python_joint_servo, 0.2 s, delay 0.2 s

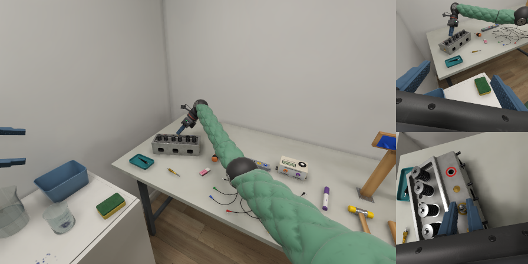R joints 63 4 -15 40 54 -91 -50, 1088 -97 85, 7 63 -77, 87 -41 -26, 17. L joints 14 65 5 116 -67 61 -58, 687 417 329, 45 -81 -39, -88 -33 -33, 110. Torso joints 672. Camera 152 -14 636, 84 -18 -51, -21 -98 1
right.servo_j([1.103, 0.076, -0.256, 0.692, 0.939, -1.584, -0.865])
right.gripper.move(0.017)
left.servo_j([0.252, 1.129, 0.084, 2.029, -1.168, 1.073, -1.010])
left.gripper.move(0.110)
torso.move(0.672)

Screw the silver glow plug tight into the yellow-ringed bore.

right.servo_j([1.104, 0.076, -0.258, 0.692, 0.934, -1.582, -0.856])
right.gripper.move(0.009)
left.servo_j([0.253, 1.129, 0.082, 2.028, -1.168, 1.073, -1.010])
